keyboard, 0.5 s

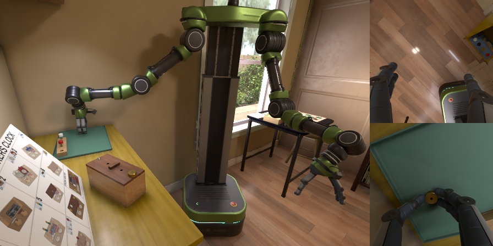R -588 417 965, 0 100 -2, 28 -2 -96, 19, tips 0 -20 146, 12 14 148, -12 17 147. L 547 492 554, -5 97 -22, -97 0 24, 126, tips 0 75 145, 12 -74 147, -12 -74 147. Base. Camera 1258, 1 34 94, 100 -3 0

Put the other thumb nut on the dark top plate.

R> x17 thumb 0 9 -4 index 0 -6 -2 middle 0 -7 -2
